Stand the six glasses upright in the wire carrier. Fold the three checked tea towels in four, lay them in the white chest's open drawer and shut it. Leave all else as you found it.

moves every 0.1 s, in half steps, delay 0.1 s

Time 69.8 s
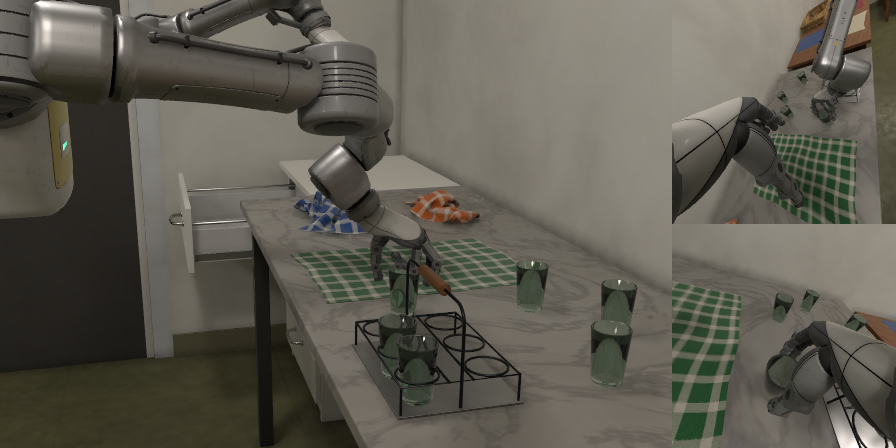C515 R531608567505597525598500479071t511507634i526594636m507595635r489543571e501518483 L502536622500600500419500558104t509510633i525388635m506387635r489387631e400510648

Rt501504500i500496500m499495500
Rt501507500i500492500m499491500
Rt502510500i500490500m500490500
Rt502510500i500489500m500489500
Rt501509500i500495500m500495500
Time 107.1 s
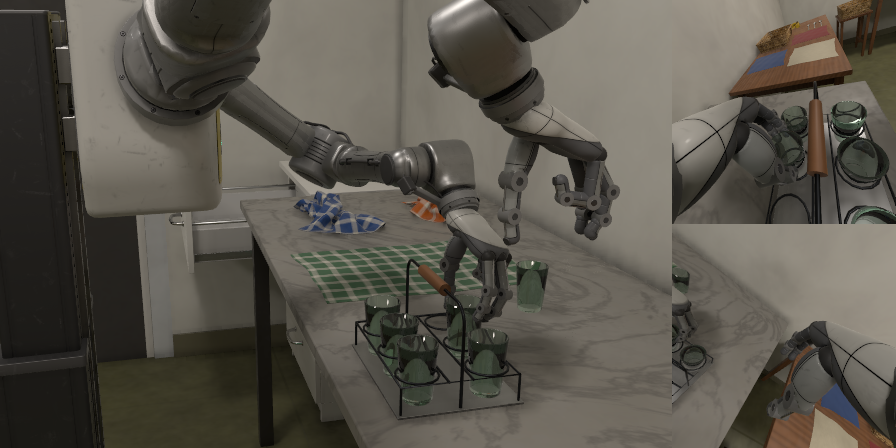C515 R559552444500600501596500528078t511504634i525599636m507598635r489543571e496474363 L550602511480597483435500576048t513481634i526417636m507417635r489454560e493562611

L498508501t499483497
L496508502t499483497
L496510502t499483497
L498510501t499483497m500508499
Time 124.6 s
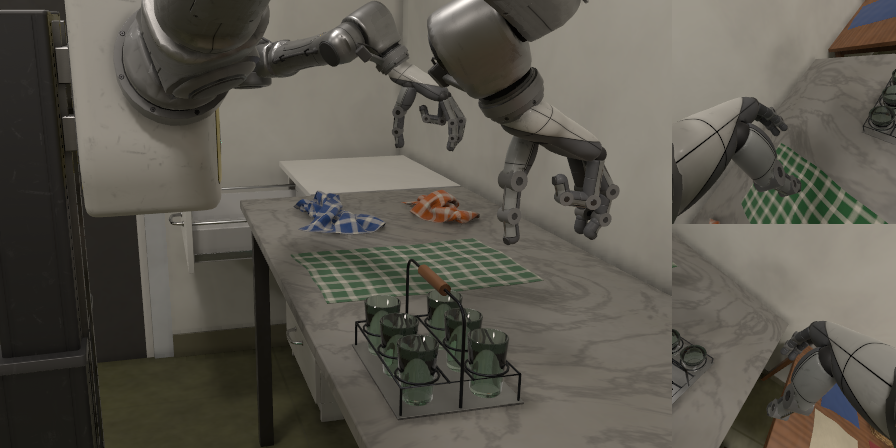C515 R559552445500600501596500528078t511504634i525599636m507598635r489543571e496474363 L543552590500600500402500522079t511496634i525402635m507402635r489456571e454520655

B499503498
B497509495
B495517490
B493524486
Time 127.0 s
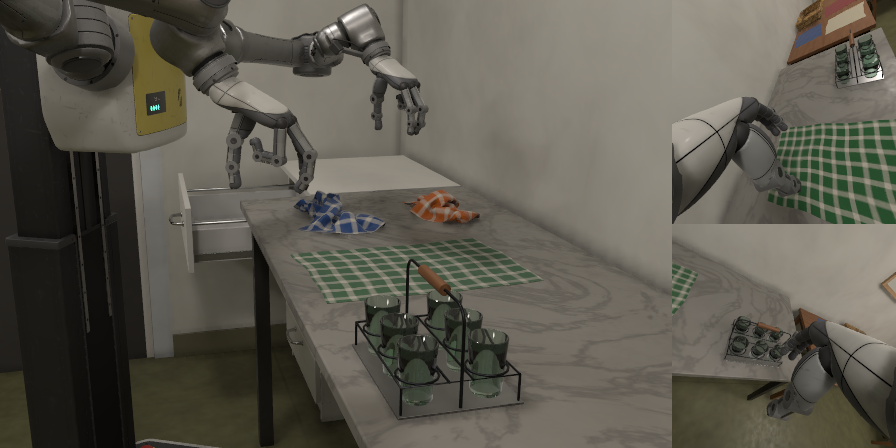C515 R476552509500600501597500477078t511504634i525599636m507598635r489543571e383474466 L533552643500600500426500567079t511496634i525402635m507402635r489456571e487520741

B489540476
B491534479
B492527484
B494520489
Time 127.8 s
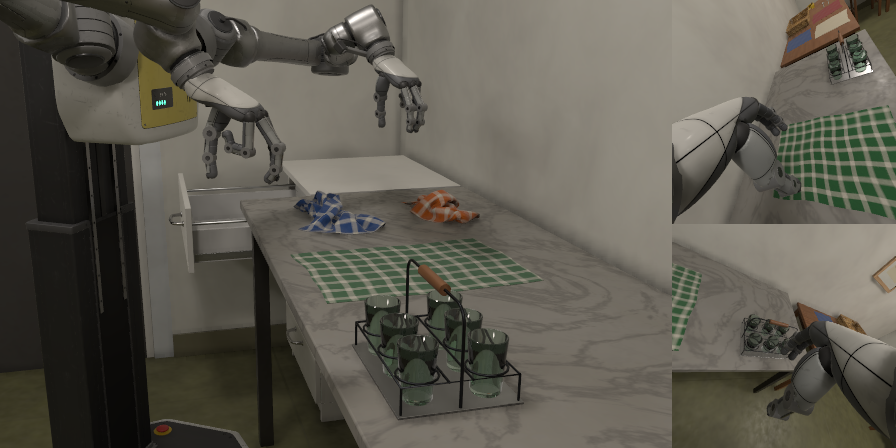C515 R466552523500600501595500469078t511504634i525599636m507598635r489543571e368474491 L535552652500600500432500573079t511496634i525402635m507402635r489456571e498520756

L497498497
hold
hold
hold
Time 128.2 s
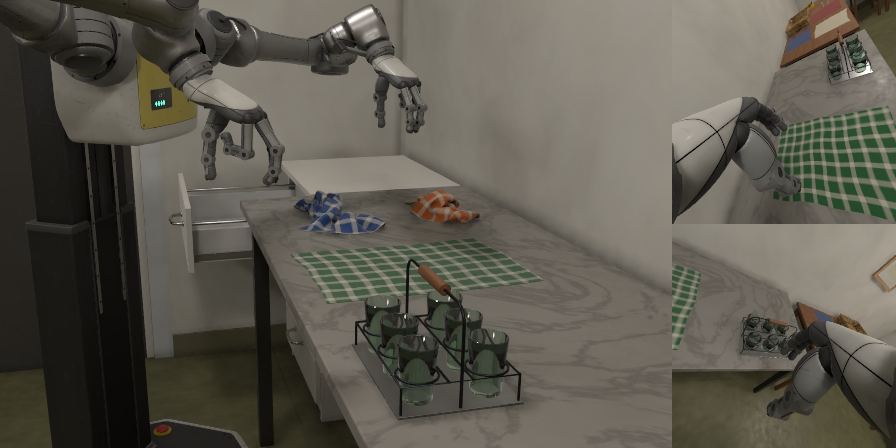C515 R466552523500600501595500469078t511504634i525599636m507598635r489543571e368474491 L534552651500600500432500573079t511496634i525402635m507402635r489456571e498520756

hold
hold
hold
R500498509504500500500
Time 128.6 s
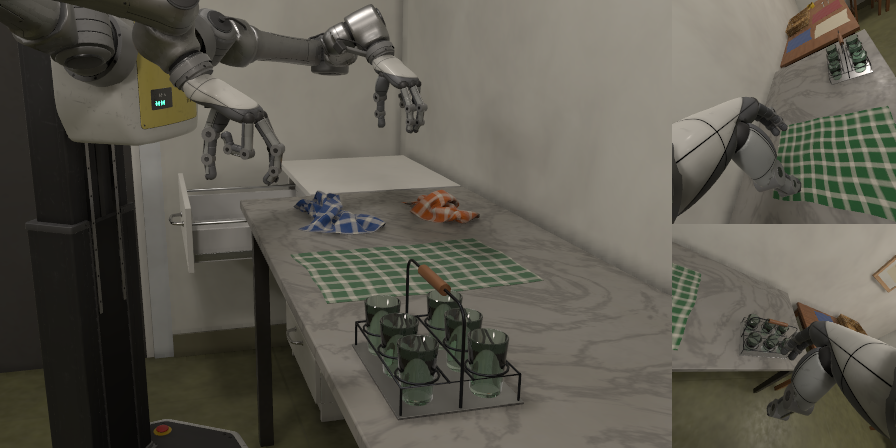C515 R466552523500600501595500469078t511504634i525599636m507598635r489543571e368474491 L534552651500600500432500573079t511496634i525402635m507402635r489456571e498520756

R501498523509500500500
R502498540515498500500
R506498559522498501500
R507496576532500503500
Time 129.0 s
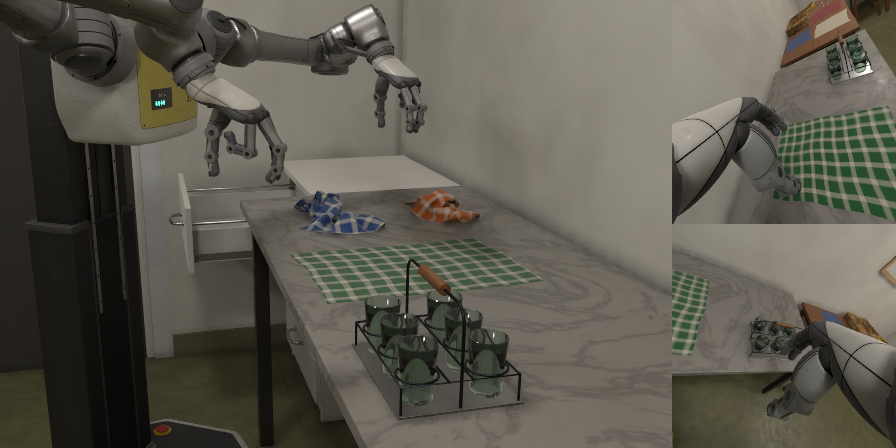C515 R466552527500600507595503469078t511504634i525599636m507598635r489543571e370474491 L534552652500600500432500573079t511496634i525402635m507402635r489456571e498520756

R509492590539500505500
R509486601546502506500
R509478612553504507500
R511468622561508510500
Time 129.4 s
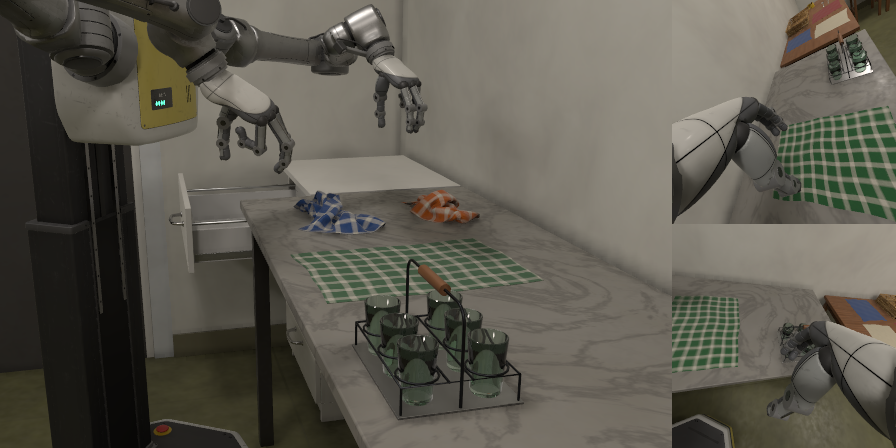C515 R468550550495592538594517471078t511504634i525599636m507598635r489543571e377472490 L534552652500600500432500573079t511496634i525402635m507402635r489456571e498520756

R514456627567512512500
R518446627571518517500e566500497
R526438624573522523500e574500499
R535432616576528528500e579508501
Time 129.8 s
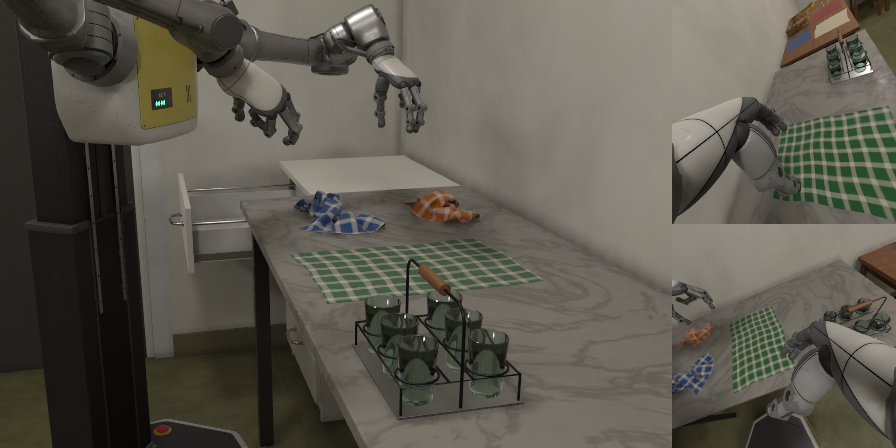C515 R471539578492564576588540475078t511504634i525599636m507598635r489543571e390472489 L534552652500600500432500573079t511496634i525402635m507402635r489456571e498520756

R546428606579534536500e583516501
R557432591579540542500e584522503
R569442573577546547500e586530506
R579458557573552553500e586536508
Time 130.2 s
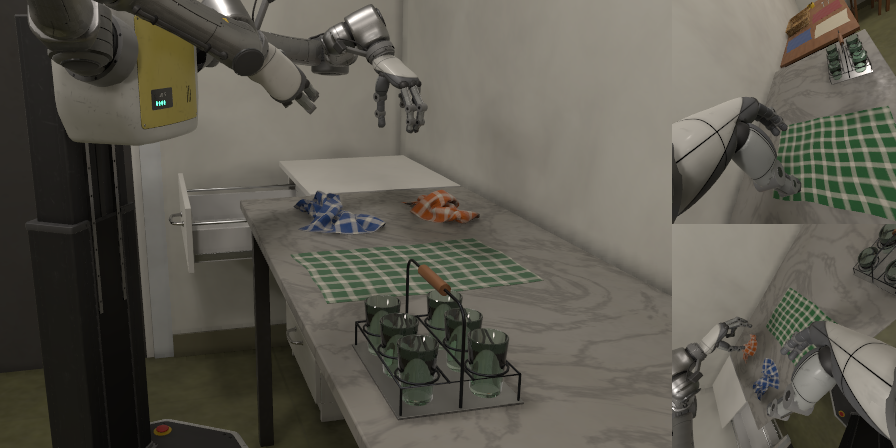C515 R483523600504514599566574487078t511504634i525599636m507598635r489543571e407473490 L534552652500600500432500573079t511496634i525402635m507402635r489456571e498520756

R587480540568556560500e585542511
R594504525564560566500
R594530509554564570500
R591548498549566572500e575548522
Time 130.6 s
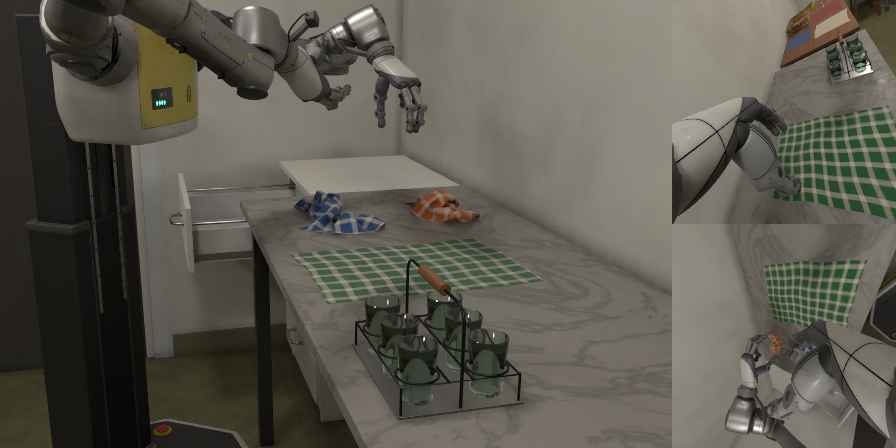C515 R501518607539482590530595506078t511504634i525599636m507598635r489543571e425480493 L534552652500600500432500573079t511496634i525402635m507402635r489456571e498520756

R583564486546566576500e563552519
R569572474540566576500e555546522
R555574467537566575500e546538521
R538574468535566574500e542534521
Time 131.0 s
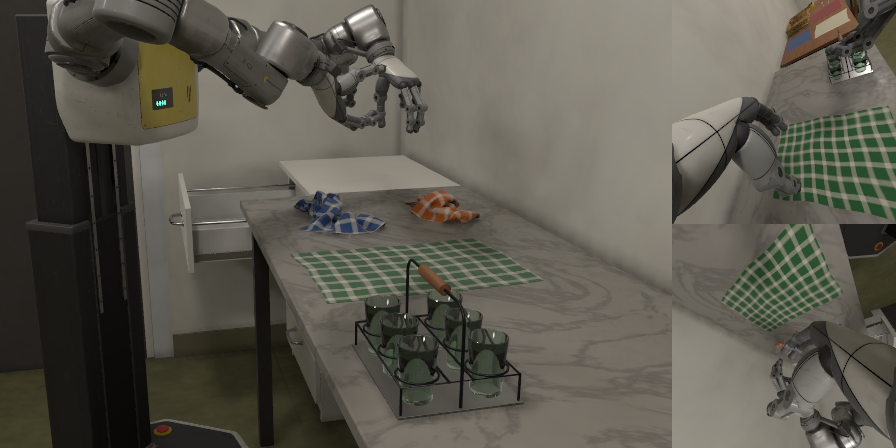C515 R523533603586496550482591538078t511504634i525599636m507598635r489543571e438489497 L535552652500600500432500573079t511496634i525402635m507402635r489456571e498520756

R522574471531562576500e533534516
R505570476528558575500e532530519
R487566484527554573500e526528515
R471560493524550570500e523526514
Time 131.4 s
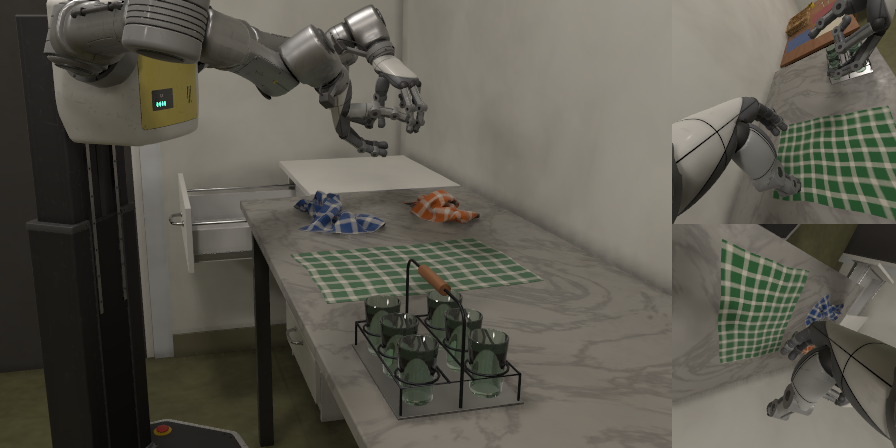C515 R527551596591539514463563569078t511504634i525599636m507598635r489543571e445497501 L535552652500600500432500573079t511496634i525402635m507402635r489456571e498520756

R456556504521544569500e524524516
R446544511518538566500e522522516 Le501498497
R440534517515532563500e521524513
R435528522513526560500e520526515
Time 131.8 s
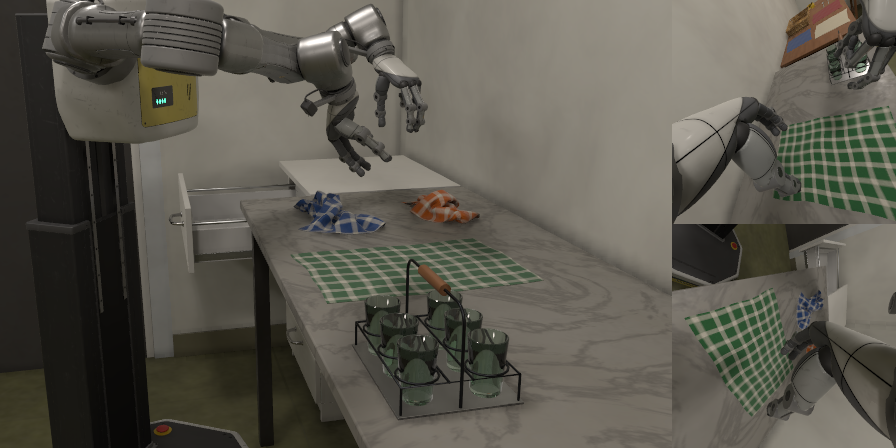C515 R516564596562578498463532587078t511504634i525599636m507598635r489543571e449502504 L534552652500600500432500573079t511496634i525402635m507402635r489456571e498519756

R436514523511522556500e516518513
R438506523509518551500e513518510
R442500521508514544500e510518509
R447496519506510539500e511516510
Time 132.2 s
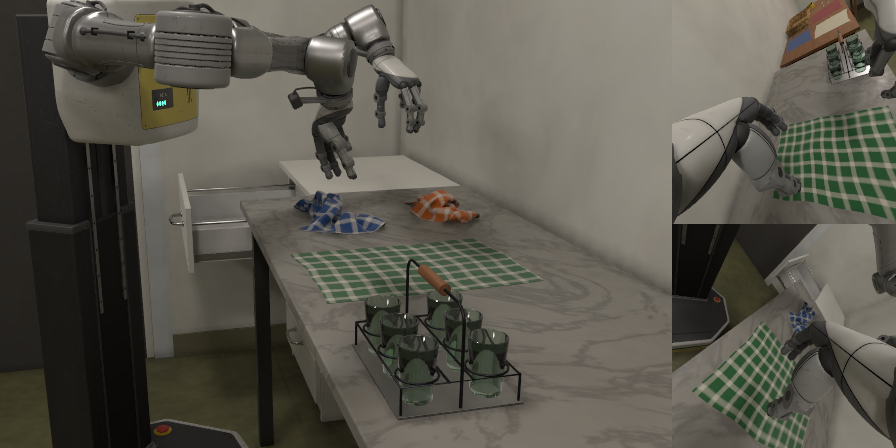C515 R502568601527596497469512594078t511504634i525599636m507598635r489543571e452507506 L535552652500600500432500573079t511496634i525402635m507402635r489456571e498520756

R455494517505506533500e511512510
R463492514505506526500e508514509
R472494510502504521500
R480494504501502513500
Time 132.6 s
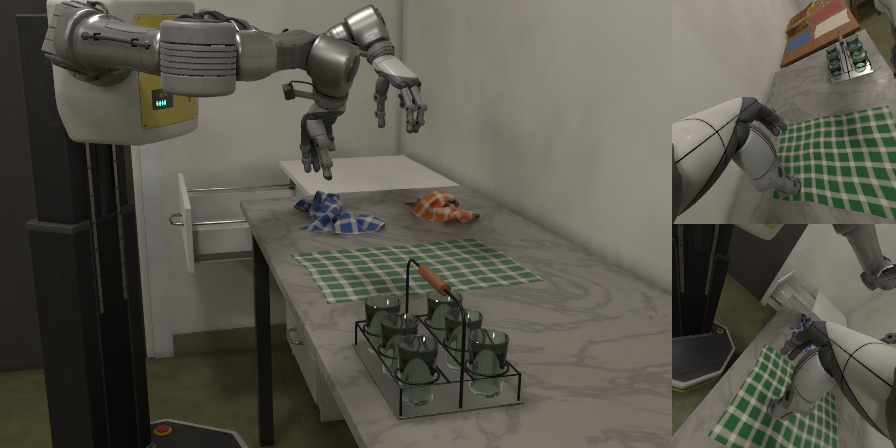C515 R492567604505600499473502596078t511504634i525599636m507598635r489543571e454509507 L534552652500600500432500573079t511496634i525402635m507402635r489456571e498520756

R488496503501500506500
hold
hold
hold
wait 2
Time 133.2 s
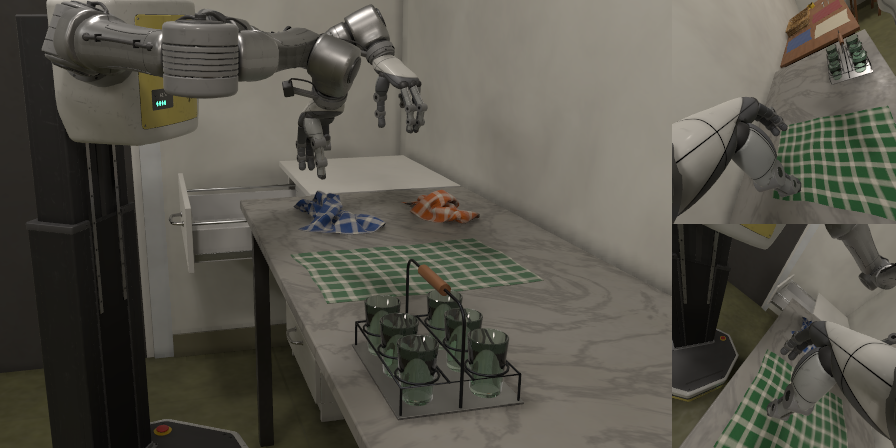C515 R490566605500600500473500596078t511504634i525599636m507598635r489543571e454510508 L534552652500600500432500573079t511496634i525402635m507402635r489456571e498520756

hold
R497500499
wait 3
R500514504t500501500i500499500m500499500 L514516496500506500500t500499500i500501500m500501500
R503530512t500503500i500501500m500498500 L534536494500512500500t500498500i500502500m500502500
R508548518t500509500i500498500m500496500r500500498 L553558492500516500500i500501500m500501500
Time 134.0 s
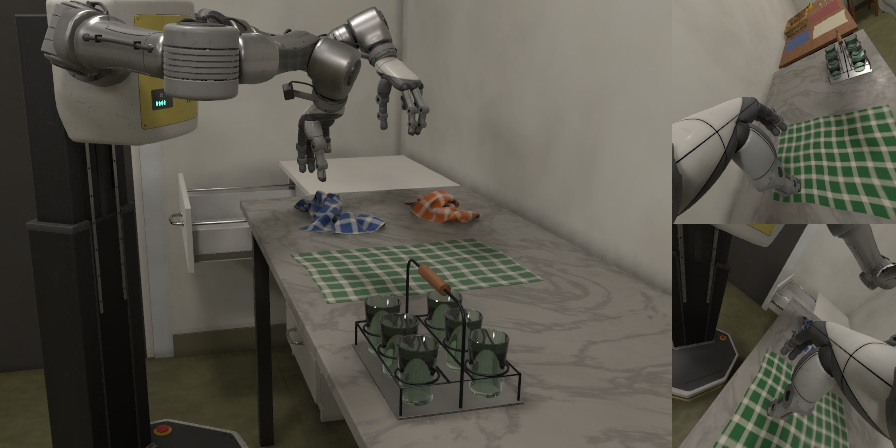C515 R490569606500600500473500596078t511504634i525599636m507598635r489543571e455510508 L537554651500600500434500575078t511496634i525402635m507402635r489456571e498521755

R511556521502502499500t500502500i500499500m500497500r500500501 L566568491499518498500t500492500i500503500m500503500r500500499
R508560523t500503500i500497500m500496500r500500501 L570574491499520498500t500497500m500503500r500500501
R508560523502500499500t500502500i500496500m500495500r500500501 L568572492499520498500t501495500i500505500m500505500
R508560523t501504500i500493500m500495500 L568570490498520496500i500505500m500505500r500500501
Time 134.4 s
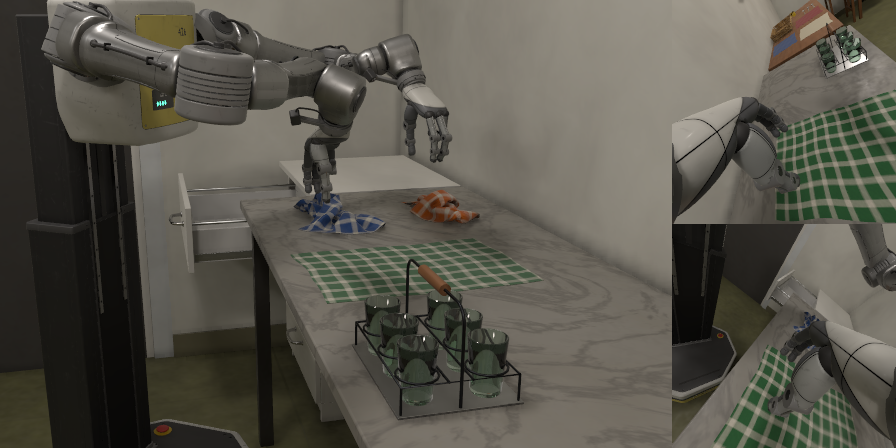C515 R493579610500600500473500596071t512509634i525597636m507594635r489543571e458519512 L549567650499600500444500583070t512491634i525405635m507405635r489456571e500528751

R508560523502500499500i500496500m500495500 L568572490498522496500i500501500m500501500
R508560523t501504500i500497500m500496500 L570572491499522498500t500492500i500503500m500503500r500500498
R508558523502500499500t501504500i500497500m500496500e511536526 L570574491499520498500t500498500i500503500m500503500r500500499
R506560519m500496500 L570572489498520496500t501496500i500505500m500505500
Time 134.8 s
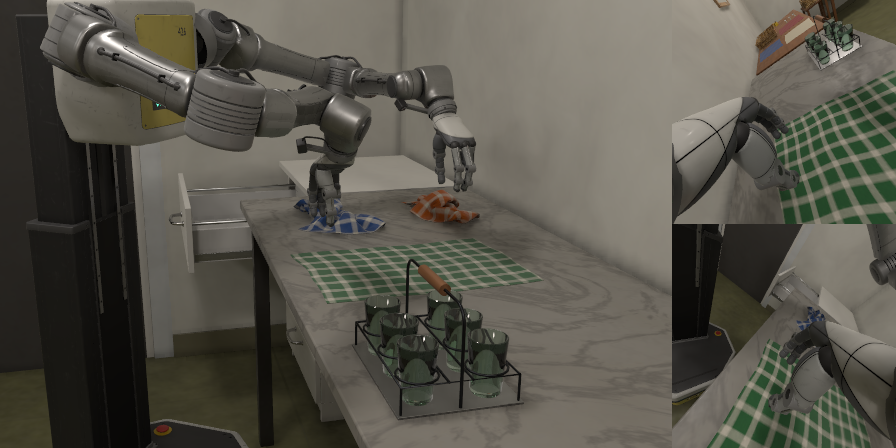C515 R495594616499600501473499596060t512513634i525591636m507588635r489543571e460528518 L566585648499600499459501591060t513486634i525409635m507409635r489456571e504534744

R505562517t501504500i500496500 L565576489498520496500t500497500i500505500m500505500r500500501
R503562516i500496500 L559580490499516498500i500505500m500505500
R501562513i500496500 L549584492501510497500t500496500i500502500m500502500r500501500
R498558510502500499500t500502500i500499500m500498500 L534584494t500501500i500501500m500501500r500501500
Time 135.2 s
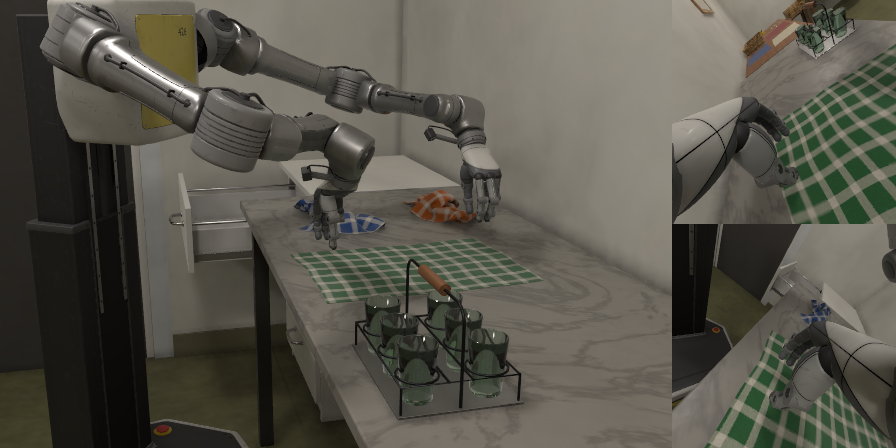C515 R497608620499600502473498596051t513518634i525586636m507584635r489543571e462536523 L580602647499600498472502596051t513483634i525415635m507415635r489456571e509541731

R498552505t500508499i500497499m500495499r500500498 L524576494501502497500t500498500i500502500m500502500r500500499
R496542502t500501500i500499500m500499500r501500500 L515562495t500501500i500501500m500501500r500499500
R496530502t500498500i500499500m500501500r500500501 L511546495
R496516502r500500501 L506524498r500500501
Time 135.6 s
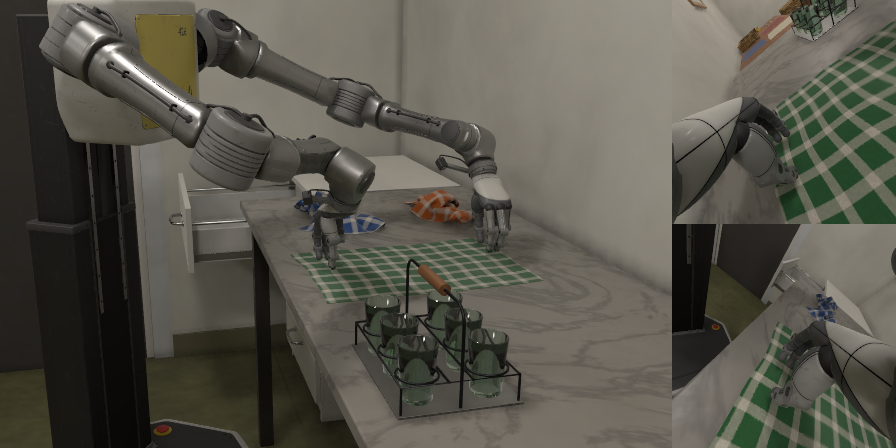C515 R497618621499600502473497596045t514521634i525584636m507582635r490543571e461544526 L585618646500600498473502596049t513482634i525417635m507417635r489456571e510548720

hold
Rm500501500
hold
hold
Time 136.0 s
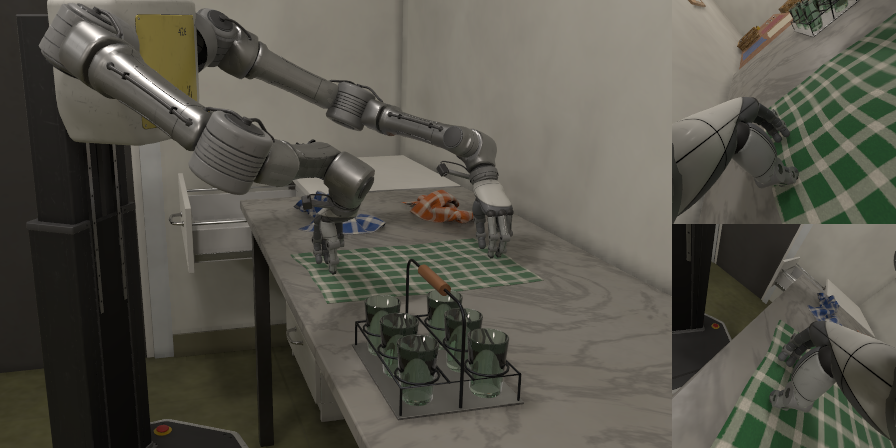C515 R497620621499600502473498596049t513518634i525584636m507583635r489543571e460545527 L586620646500600498473502596050t513482634i525417635m507416635r489457572e510549718

hold
L497496497
L496496495
hold
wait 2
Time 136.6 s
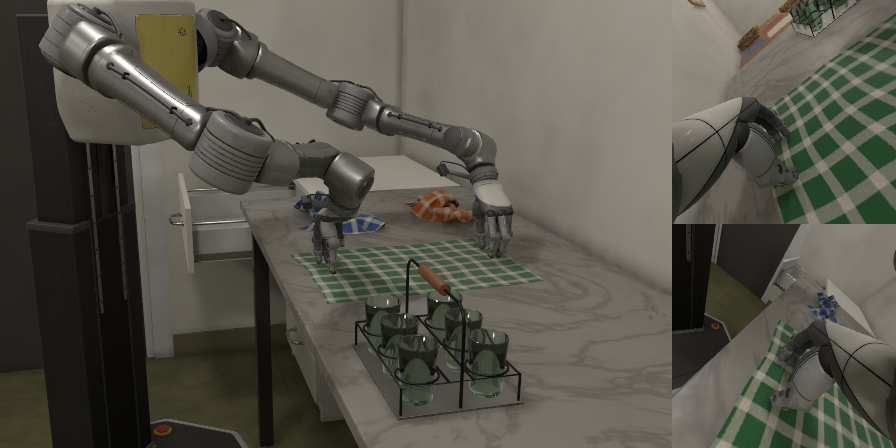C515 R497620621499600502473498596049t513518634i525584636m507584635r489543571e460545527 L586620645500600499473502596050t513482634i525417635m507416635r489457572e510549717

R497500499 L497498499
R497502499 L497502499
R497504499 L497504499
R497504499 L497504499
R497504499 L497504499
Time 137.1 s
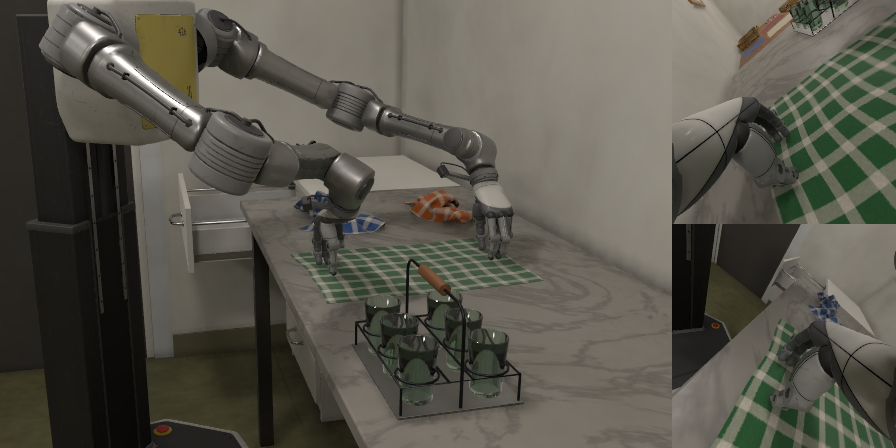C515 R497621621499600502473498596049t513518634i525584636m507584635r489543571e460545527 L586621645500600498473502596050t513482634i525417635m507416635r489457572e510549717

R497504499 L497504499
R497506499 L498504501
R497506499 L498504501
R497504499 L496504500
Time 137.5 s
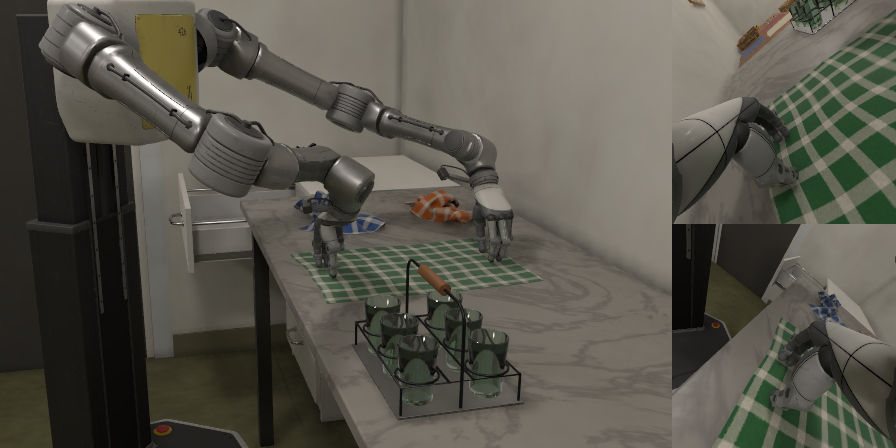C515 R497622621499600502473498596049t513518634i525584636m507584635r489543571e460546528 L586622645500600498473502596050t513482634i525417635m507416635r489457572e510550716

R497504499 L495504498
R497504499 L497504499
R496504500 L497504499
R497506499t500503500i500496500m500497500 L497504499t501497500i500503500m500503500
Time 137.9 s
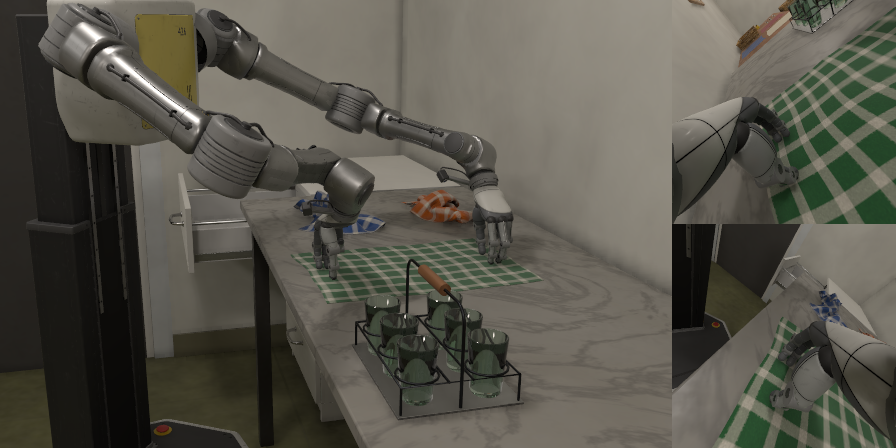C515 R497623621499600502473498596050t513518634i525584636m507584635r489543571e460547528 L586623645501600499473502596050t513482634i525417635m507416635r489457572e510551716

Rt501509499i500495499m500496499r500500499 L497506499t501487499i500506500m500506499r500500498
Rt502521496i499490498m500490497r500500497 Lt502474495i499513498m500512497r500500497
Rt503534491i499484497m500485496r500500497 Lt504463490i499517496m499516495r500500497
Rt503531490i499484497m500485496r500500497 L497504499t503469490i498517496m499515496r500500497
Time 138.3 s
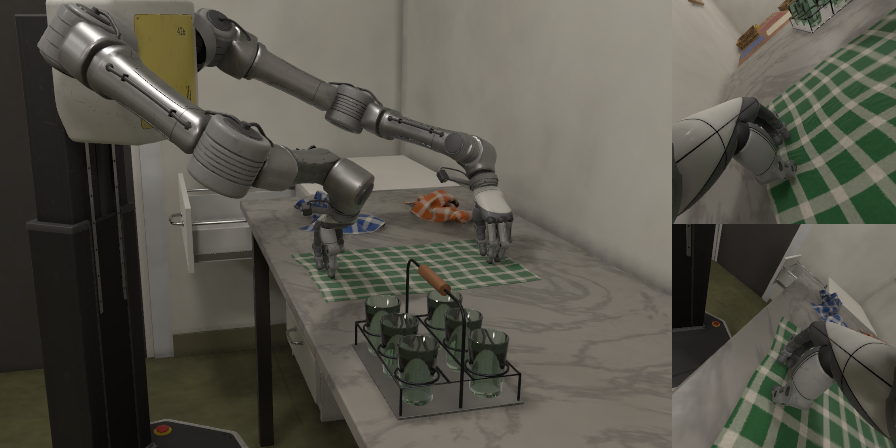C515 R497623621499600502473498596037t515525633i525579635m507579634r489543570e460547528 L586623645501600499473501596035t515473633i525422635m507423634r489457570e510551715

Rt501520494i499487498m500489498r500500497 Lt500488496i499510498m500509498r500500497
R496502500t498503501i500495500m500495500r500500497 Lt497504503i500503501m500502501r500500497
Rt497494504i500498501m500499502r500500497 L496502500t497508504i501501501m501499502r500500497
R497504499t497492504r500501497 L496504500t497509504m500499502r500499497
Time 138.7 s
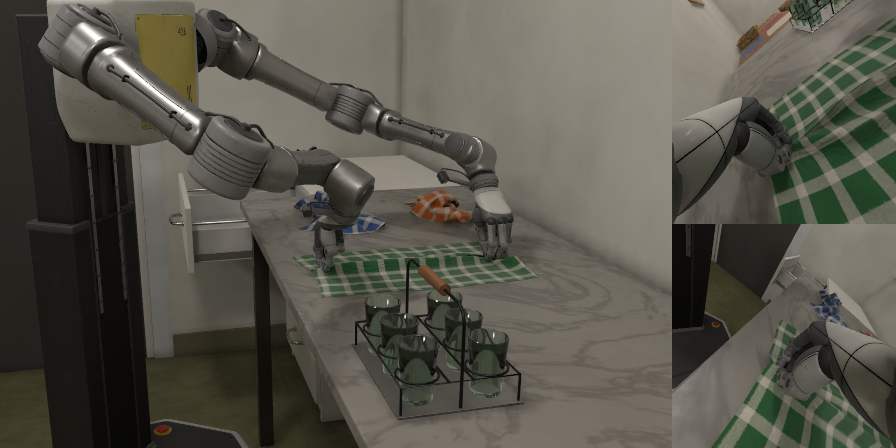C515 R497624621499600502473497596000t519550627i524565633m507566632r489544566e460547528 L586624645501600498473502596001t519452628i524435633m506436632r489457566e510551715

Rt497492504i501500501m500499501r500501497 L496504502500500500500t498508503i501499501m500499502r500499497
R497506499t498494503m500500501r500501497 Lt498506503
Rt498495502r500501498 L496506502t498506502i500498501m500499501r500499499
Rt499495502i501503501m500501501r500501500 Lt498507502i500497501m500498501r500499500
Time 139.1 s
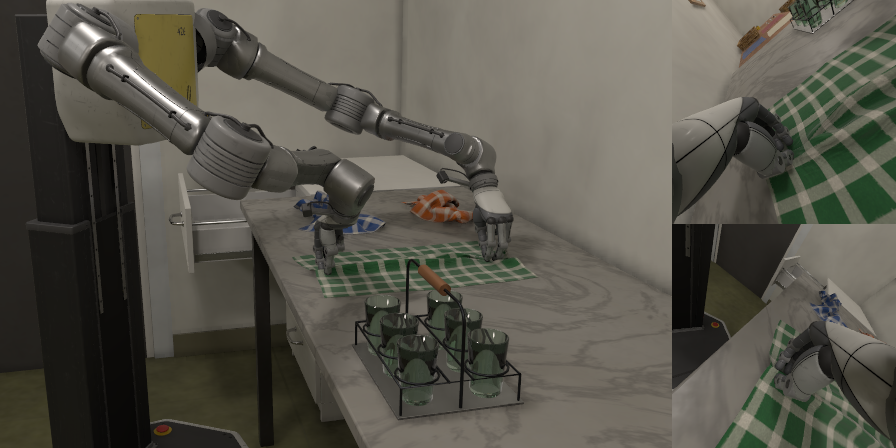C515 R497623621499600503473497596006t517542632i525564634m507565634r489545562e460547528 L586624645501600498473502596007t517458631i525435634m506434634r489456563e510551715

Rt498491502i501506501m500505501r500499504 Lt498510502i500495501m500495501r500500504
Rt497486502i501510501m500508501r500498508 Lt497514503i501491501m500492501r500502507
Rt497485502i501510501m500509501r500498509 L496506500t497514503i501491501m501492501r500502507
R499506498t497485502i500509501m500507501 Lt497515503i501492501m501493501r500501505
Rt497486502i500507501m500505501 L496506502t497515503i500495501
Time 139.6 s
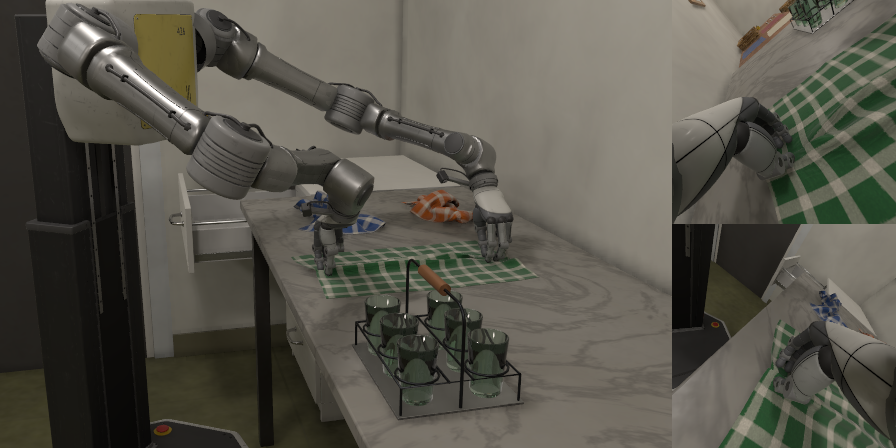C515 R497623621499600502473497596019t516536632i525571634m507572634r489543569e460547528 L586623645501600498473502596019t517463632i526428635m506428635r489457569e510551715

R497506499t498486502i500505501m500504501 Lt497515502i500498500m500499500
R497506497t498487502 Lt498514502i500501500
Rt500498501i500498500m500497500 L497508503t499503501i500504500m500504500
R499506498t500502501i500495500m500495500 L497506503t500495500i499502500m500503500
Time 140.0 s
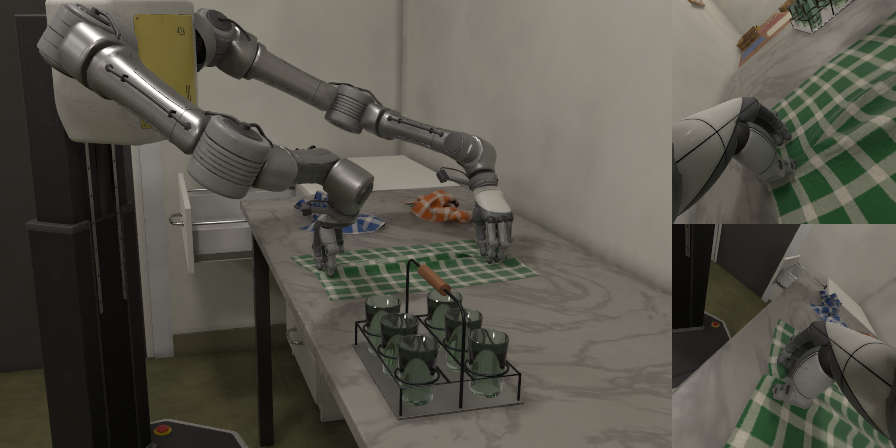C515 R497623621499600502473498596033t515527633i525577635m507577635r489543572e460547528 L586623645501600498473502596031t515472634i526424635m507424635r489457571e510551715

Lt502481495i499507498m499508497r500499498
R497506499t501511498i500495499m500495498r500501498 Lt503469489i498513496m499513494r500500497
Rt502524493i499489497m500489496r500500497 Lt503473490i499513496m499512495r500500497
R496504500t503530489i498486495m499486494r500500497 Lt500488496i499507499m500506499r500500497
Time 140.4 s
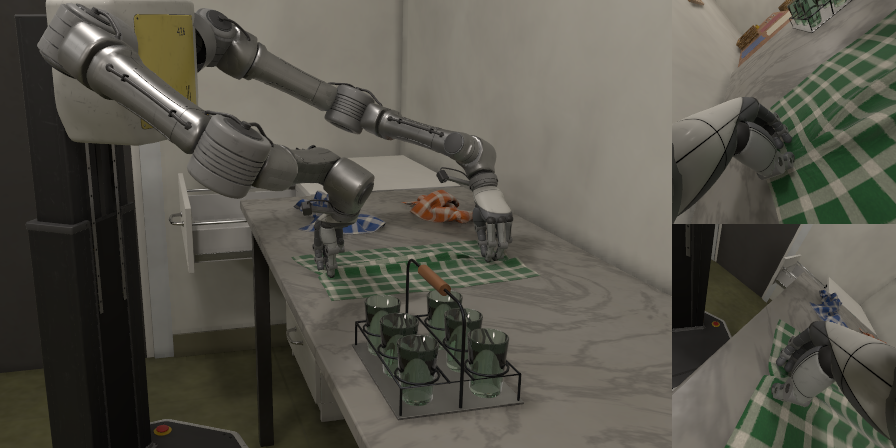C515 R497623621499600502473498596025t515530634i525572635m507571635r489543571e460547528 L586624645501600499473502596006t518455630i525433633m506433632r489456569e510551715

Rt501518494i499491498m499491497r500500497 L496500500t495524508i501491503m501490505r500500503
Rt499503500i500497500m500498500r500500497 L496502500i501490504
R497498499t498500501m500499501r500500497 L497496499i502488503
Rt499502500i500496500m500497500r500500497 Lt498512502i502490502
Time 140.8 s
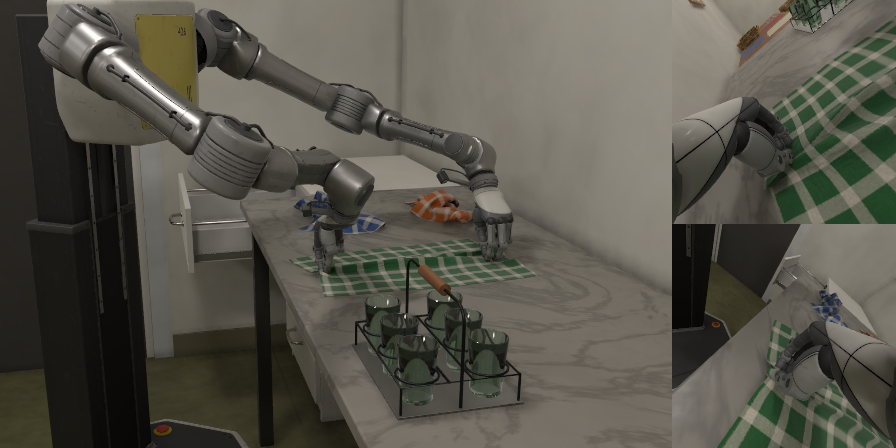C515 R497623621499600502473498596001t518547630i525564633m506563632r489543567e460547528 L586624645501600498473502596012t517460632i525433634m507432634r489457570e510551715

Rt499504499m500496499r500501497 Lt499507501i502493501
Rt499505499i499495499m500496499r500501497 Lt499506501
Rt499505499m500496499r500501497 Lt499506501
Rt499503499i500496499m500497499 Lt499506501i500498501
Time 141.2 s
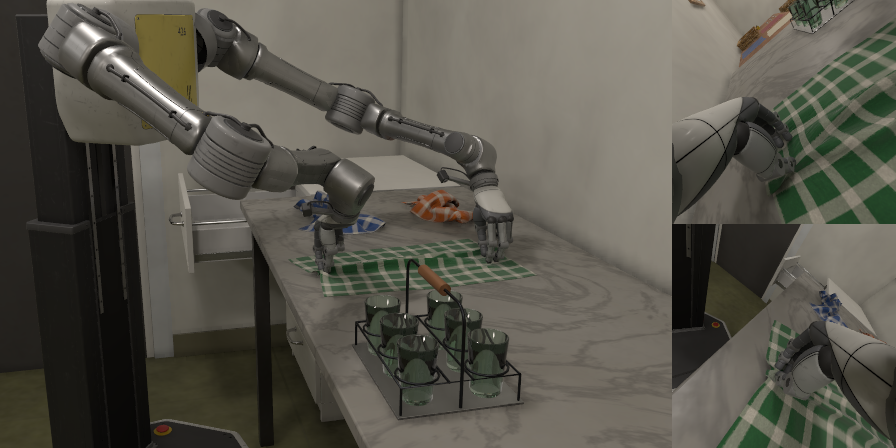C515 R497623621499600502473497596001t518546631i525563634m506562633r489544563e460547528 L586623645501600498473502596025t515469634i527426636m507428635r489457571e510551715

Rt499499501i500498500m500498500r500501498
Rt499497501i500499500m500499500 Lt499506501i499499501
Rt499496502m500500501r500501500 Li499499500
Rr500500502 Li499500500
Rt499496501i500501500r500500503
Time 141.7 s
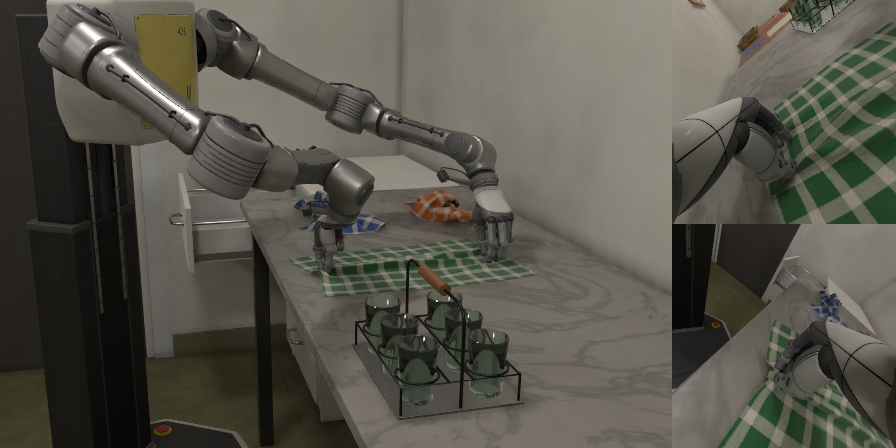C515 R497623621499600502473497596002t518544632i525563634m507562634r489545561e460547528 L586623645501600498473502596027t515471634i526426636m507428635r489457571e510551715

Rr500499504
Rt499496501r500499504 Li501500500
Ri501501501m500501500r500499504
Lt499504501
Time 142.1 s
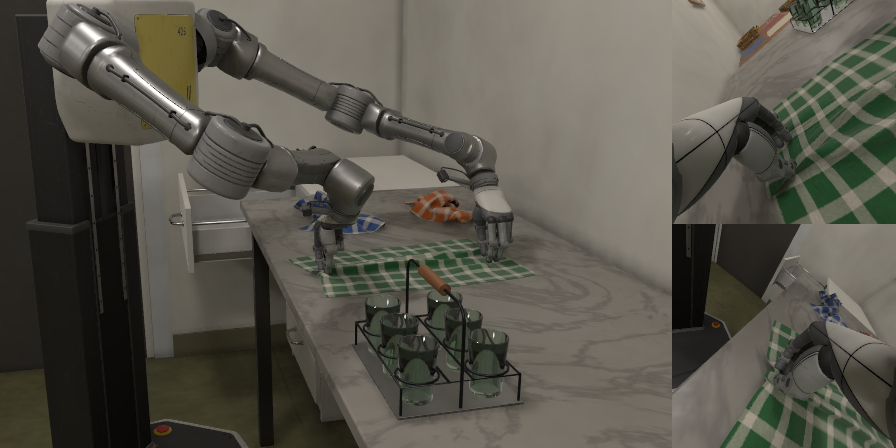C515 R497623621499600502473497596004t517542633i525563634m507562635r489545565e460547528 L586623645501600498473502596027t515471634i525427636m507428635r489457571e510551715

Rt499497501r500500502
Lt499503501i500500499
Rr500500502 Li500501499
hold
Lm500499500
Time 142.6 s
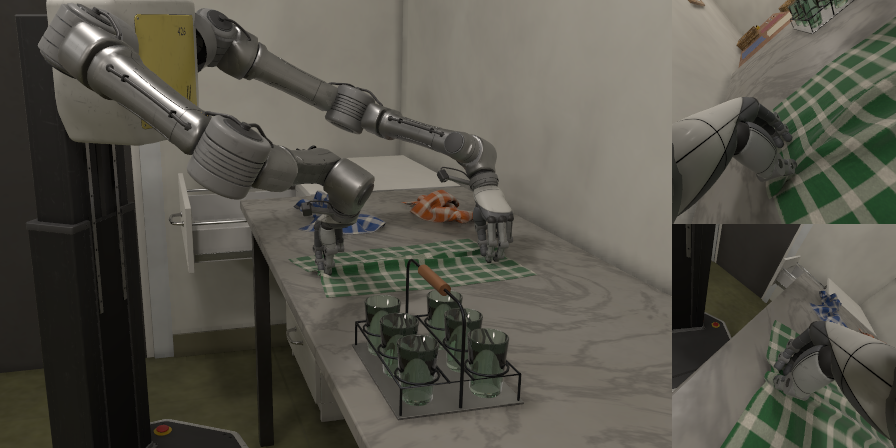C515 R497623621499600502473497596006t517541633i526563635m507563635r489544569e460547528 L586623645501600498473502596027t515471635i526428635m507428635r489457571e510551715

L496498502
L496492502t499504500i500499500m500499500
Rr500499500 L496484500
L497478499t500500499m500499500
L497474499t500498499
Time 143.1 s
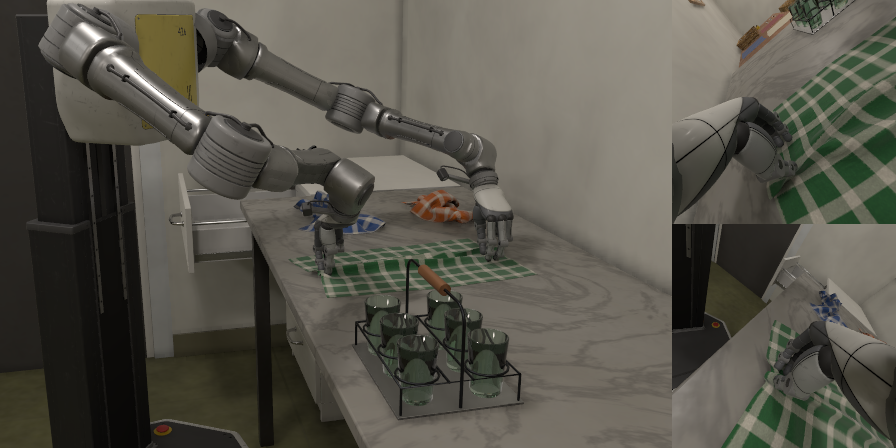C515 R497623621499600502473497596006t517541633i526563635m507563635r489544570e460547528 L586622645500600498473502596031t514475635i526427635m507427635r489457571e510550716

L497474499t500499499i500498500m500498500
L494478502t499503500i500495500m500495500
L490484507t500501500i500497500m500498500
L488488507t499504500i500496500m500496500
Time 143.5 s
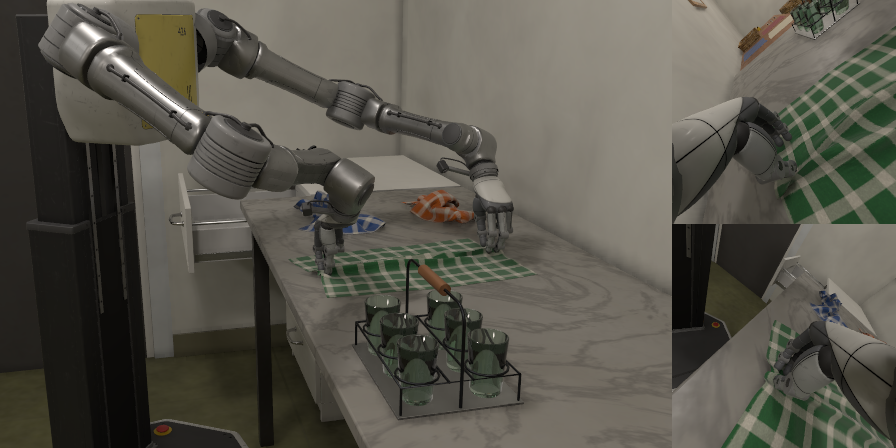C515 R497623621499600502473498596006t517541633i526563635m507563635r489543570e460547528 L586617645501600498473502596033t515474634i526425635m507425635r489457571e510549718

L492492506t499506500i500494500m500494500
L494494502t498509500i499491500m500490500
Lt498511500i499489500m500489500
Lt498511500i500489500m500489500
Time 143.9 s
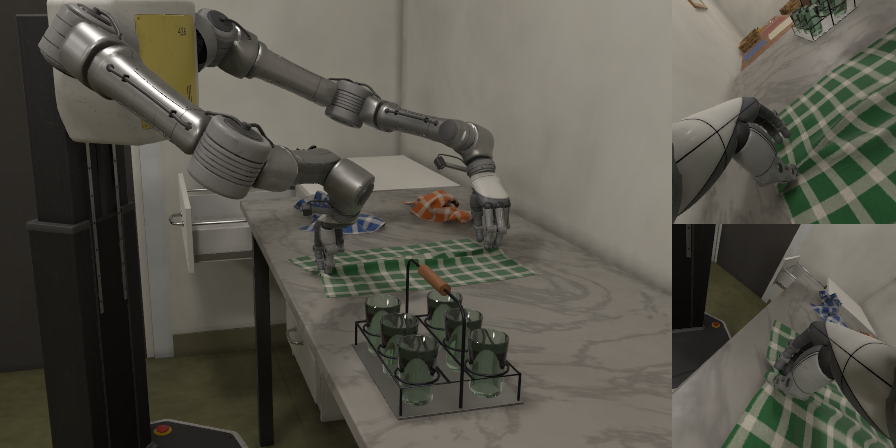C515 R497623621499600502473498596006t517541633i526563635m507563635r489543570e460547528 L585616647501600498473502596047t513480634i526418635m507418635r489457571e509548721

Lt498511500i500489500m500489500
Lt498511500i500489500m500489500
Lt498511500i500489500m500489500
hold
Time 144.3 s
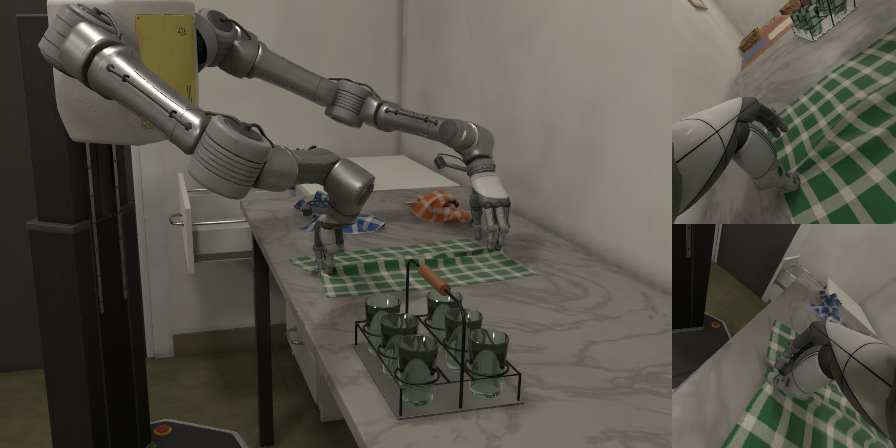C515 R497623621499600502473498596006t517541633i526563635m507563635r489543570e460547528 L585616647501600498473502596074t511494634i525404635m507404635r489457571e509548721

hold
L495510504
L493520509503500501500
L493526514
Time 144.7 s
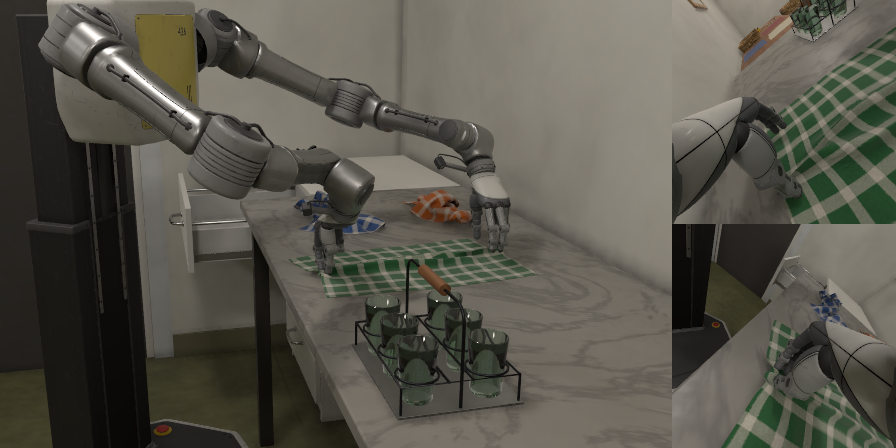C515 R497623621499600502473498596006t517541633i526563635m507563635r489543570e460547528 L585616647501600498473502596089t510502634i526396635m507396635r489457571e509548721

L494522511503498501500
L494512507
L496502502502500499500
hold
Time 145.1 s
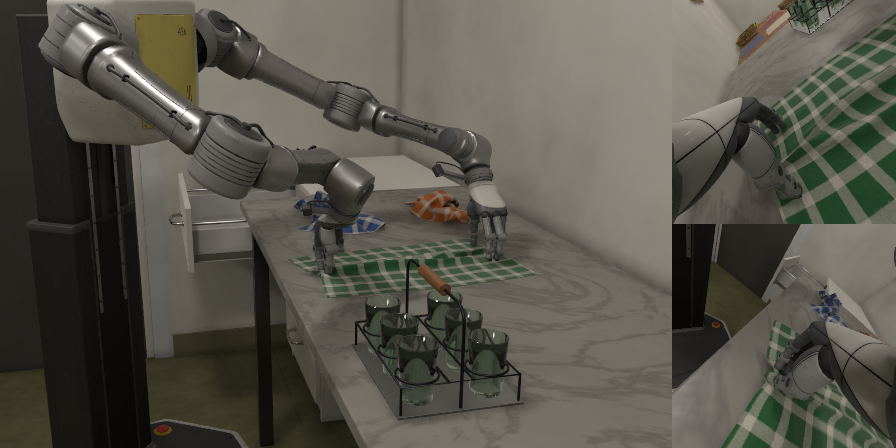C515 R497623621499600502473498596006t517541633i526563635m507563635r489543570e460547528 L584621650499600500472500596089t510502634i526396635m507396635r489457571e508550721

hold
Rt499497501r500500501 L497500499
hold
R497504499t499496501m500501500r500500501 L497500499
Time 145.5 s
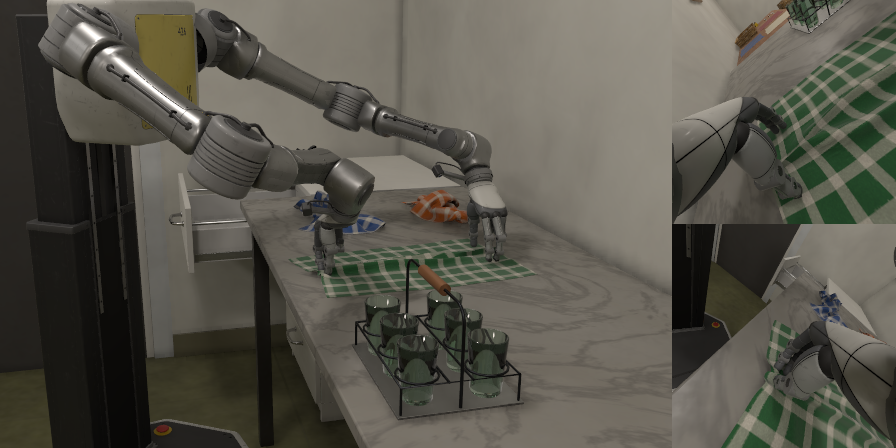C515 R497623621499600502473498596006t517540633i526563635m507563635r489543570e460547528 L584622650500600500473500596089t510502634i526396635m507396635r489457571e508550721

Rm500502501r500500501 L497500499
L497500499
Rt499495502i500502501 L497500499
Rt499494501 L497500499
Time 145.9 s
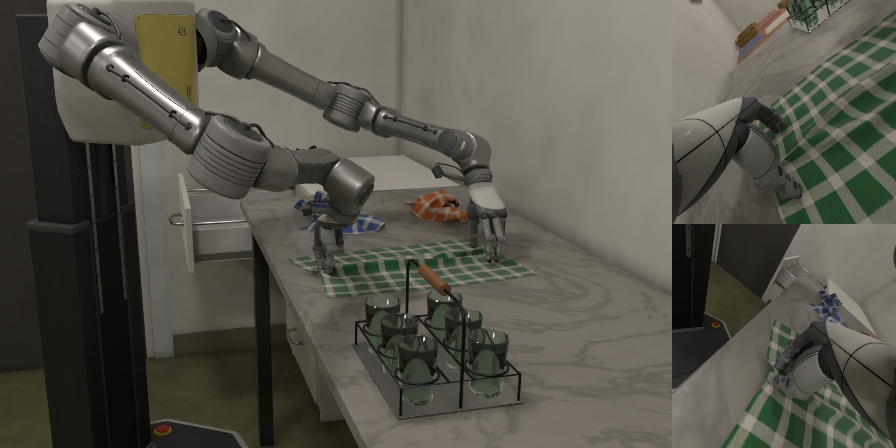C515 R497623621499600502473498596007t517540633i526563635m507564635r489543571e460547528 L584622650500600500473500596089t510502634i526396635m507396635r489457571e508550721

Rt499494502 L497500499
Rt500500501i500497500m500497500 Lt500498500i500504500m500504500
Rt500502501i500495500m500495500 Lt501497500i500506500m500505500
R497504499t500503501i500494500m500495500 Lt501497500i500506500m500505500
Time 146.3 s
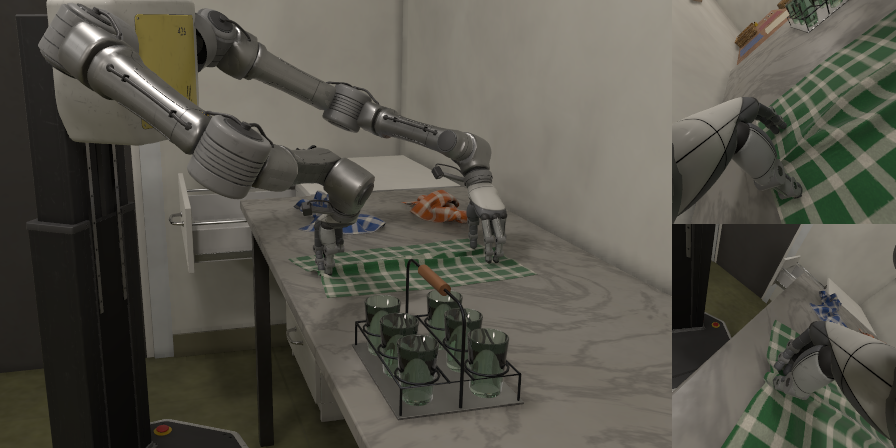C515 R497623621499600502473498596007t517540634i526563636m507563636r489543571e460547528 L584622650500600500473500596086t510501634i526399635m507398635r489457571e508551721

R497504499t501504500i500494500m500495500 Lt501497500i500506500m500505500
R497504499t501505500i500493500m500494500 Lt501497500i500506500m500505500
Rt500501499i500492498m500494499 Lt501497500i500506500m500505500
R497504499 Lt501497500i500506500m500505500
